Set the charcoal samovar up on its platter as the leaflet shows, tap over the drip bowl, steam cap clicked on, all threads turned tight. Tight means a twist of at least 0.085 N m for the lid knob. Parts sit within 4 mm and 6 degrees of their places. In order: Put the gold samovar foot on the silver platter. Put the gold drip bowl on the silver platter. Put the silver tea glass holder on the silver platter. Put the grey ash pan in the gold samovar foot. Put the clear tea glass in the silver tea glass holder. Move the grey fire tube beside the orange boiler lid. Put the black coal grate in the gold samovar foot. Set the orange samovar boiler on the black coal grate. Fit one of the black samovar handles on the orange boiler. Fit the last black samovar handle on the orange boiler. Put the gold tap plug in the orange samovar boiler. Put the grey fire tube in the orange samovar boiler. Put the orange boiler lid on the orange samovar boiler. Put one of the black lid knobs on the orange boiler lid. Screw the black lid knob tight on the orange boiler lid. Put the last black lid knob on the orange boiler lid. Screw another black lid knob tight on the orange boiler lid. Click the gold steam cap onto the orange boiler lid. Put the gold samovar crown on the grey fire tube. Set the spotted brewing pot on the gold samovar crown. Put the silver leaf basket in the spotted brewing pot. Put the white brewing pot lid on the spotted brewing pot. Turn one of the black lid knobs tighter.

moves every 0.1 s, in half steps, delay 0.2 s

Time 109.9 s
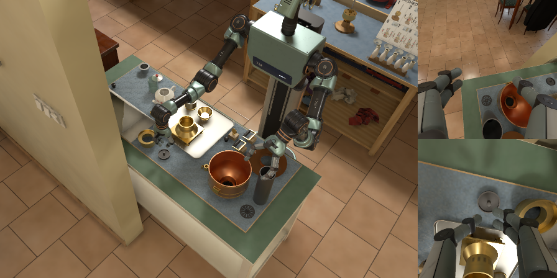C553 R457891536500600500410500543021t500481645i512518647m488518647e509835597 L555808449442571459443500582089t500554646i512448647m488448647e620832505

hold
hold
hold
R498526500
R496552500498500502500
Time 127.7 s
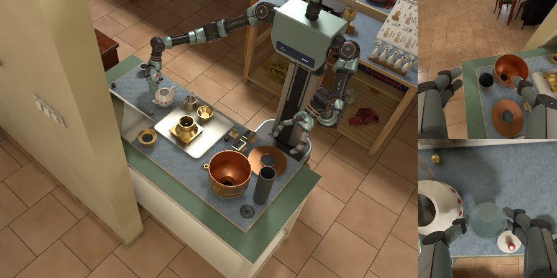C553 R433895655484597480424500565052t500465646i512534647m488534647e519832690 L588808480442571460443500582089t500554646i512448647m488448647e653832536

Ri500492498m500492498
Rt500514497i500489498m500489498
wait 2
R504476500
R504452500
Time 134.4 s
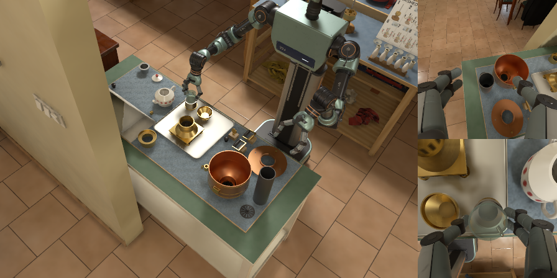C553 R490892625485597482425500566059t500461645i512537646m488537646e542853700 L588808480442571460443500582089t500554646i512448647m488448647e653832536

hold
R502494502 L504506502
R505476506 L504534504
R507458507 L506564503
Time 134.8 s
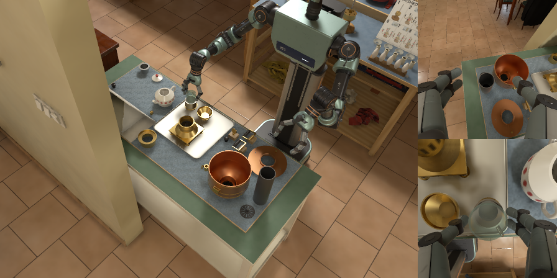C553 R490892625485597482425500566064t500458645i512540646m488540646e541852700 L588809480442571460443500582089t500554646i512448647m488448647e653833536

R509450509 L508588503
R509446507 L509600505
R505440506 L509602505
R502438502 L509598505
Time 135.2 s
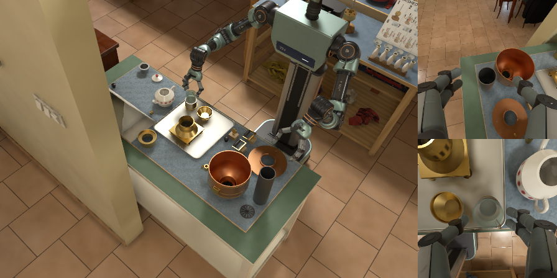C553 R491882626485597482425500566065t500458645i512540646m488540646e537847703 L589826481442571460443500582089t500554646i512448647m488448647e661844542

R502446502 L506578503500502500500
R502458502 L506554501
R500476502 L504528502
L502508502
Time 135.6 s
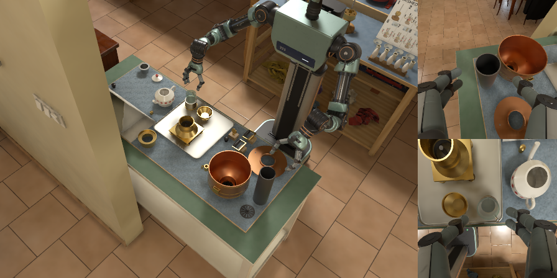C553 R491871626485597482425500566065t500458645i512540646m488540646e533843704 L590843481442571460444500583089t500554646i512448647m488448647e667851548

hold
R502498502
L502496502
hold
L502496502
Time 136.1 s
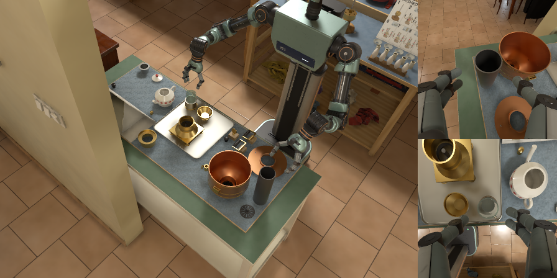C553 R491870626485597482425500566065t500458645i512540646m488540646e531842704 L590846481442571460444500583089t500554646i512448647m488448647e669852550

L500496502
hold
hold
L500502500
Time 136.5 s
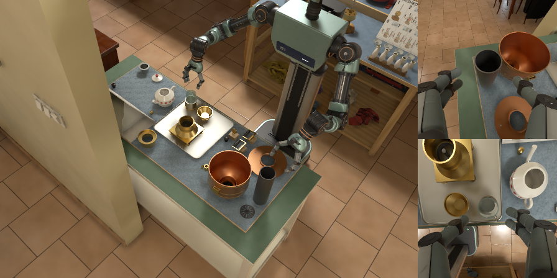C553 R491870626485597482425500566065t500458645i512540646m488540646e531842704 L590845481441571460444500583089t500554646i512448647m488448647e668852550

L489516491
L476532481
L469542477
L467544478
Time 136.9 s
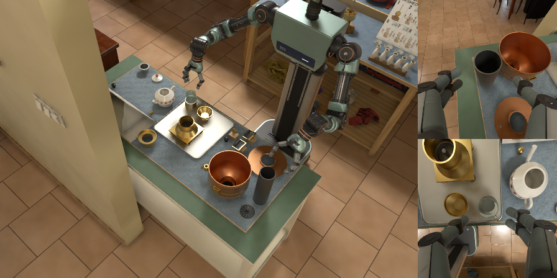C553 R491870626485597482425500566065t500458645i512540646m488540646e531842704 L588848480441571460444500583089t500554646i512448647m488448647e665853550

L469538479
L476530483500498502500
L482522488
L487516491500500500500
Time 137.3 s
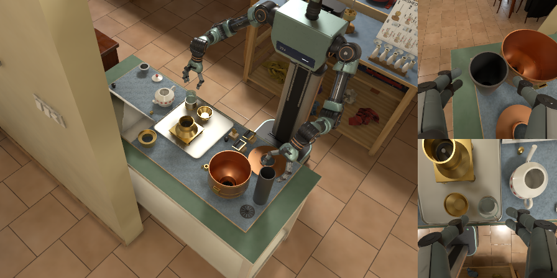C553 R491870626485597482425500566065t500458645i512540646m488540646e531842704 L580857475441571460444500583089t500554646i512448647m488448647e660852552

L494508497
hold
hold
Lt500495500i500504500m500504500
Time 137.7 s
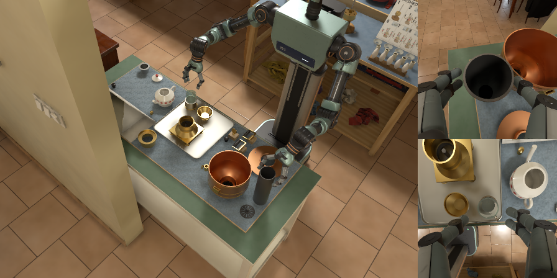C553 R491870626485597482425500566065t500458645i512540646m488540646e531842704 L577860473441571461444500583089t500554646i512448647m488448647e658852552

Lt500487500i500512500m500512500
Li500512500m500512500
L502498500i500512500m500512500
Lt500507500i500507500m500507500
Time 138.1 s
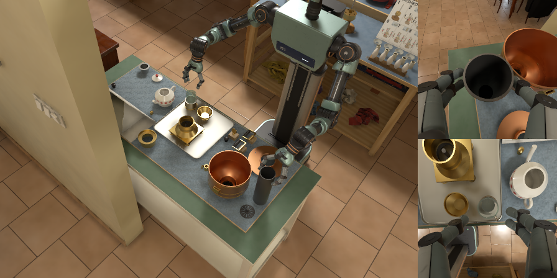C553 R491870626485597482425500566065t500458645i512540646m488540646e531842704 L578860473441571460444500583071t500544646i512457647m488457647e658852552

Lt500497500
Lt500484499i500510499m500510499
Lt500473496i500514498m500514498
Lt500476496i500515497m500515497
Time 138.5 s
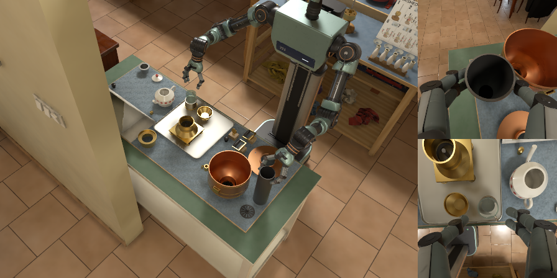C553 R491870626485597482425500566065t500458645i512540646m488540646e531842704 L578860473441571460444500583067t500545646i512461647m488461647e658852552

Lt500472494i500521496m500521496
hold
hold
Lt500474495
hold
L502498500
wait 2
L504482502
L509468507
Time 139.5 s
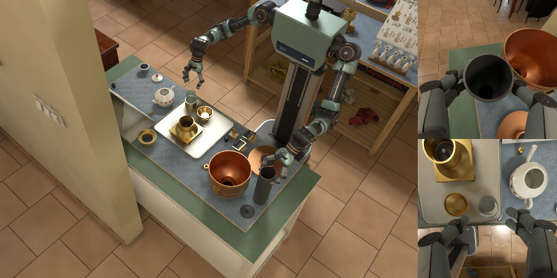C553 R491870626485597482425500566065t500458645i512540646m488540646e531842704 L578860473442571460444500583066t500543645i512461647m488461647e658852552

L527470523
L551484544
L563492557
L565496557
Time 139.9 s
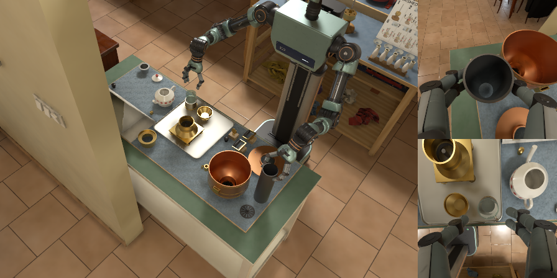C553 R491870626485597482425500566065t500458645i512540646m488540646e531842704 L583856478442571460444500583066t500543645i512461647m488461647e663854553

L554498548
L538498534
L520498518
hold
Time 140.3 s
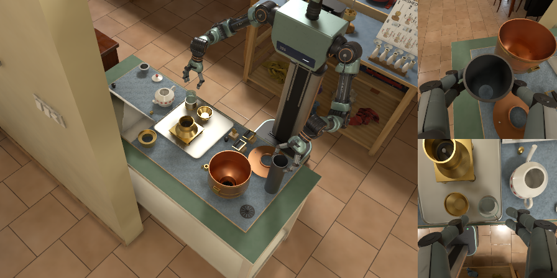C553 R491870626485597482425500566065t500458645i512540646m488540646e531842704 L594856488442571460444500583066t500543645i512461647m488461647e678858557

hold
hold
L502496504
L504500504
